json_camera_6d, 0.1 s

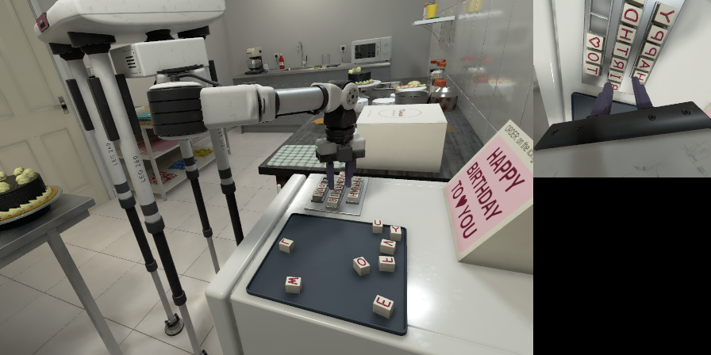R 190 15 731, 11 90 42, 99 -13 3, 34. Base. Camera 409, -12 -90 -42
{"arm": {"position": [0.190, 0.015, 0.731], "rotation": [-0.084, -0.416, 0.905, 0.991, -0.132, 0.032], "gripper": 0.034}, "base": [0.000, 0.000, 0.000]}

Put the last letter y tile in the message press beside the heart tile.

{"arm": {"position": [0.216, 0.032, 0.683], "rotation": [-0.454, -0.330, 0.828, 0.884, -0.283, 0.372], "gripper": 0.034}, "base": [0.000, 0.000, 0.000]}
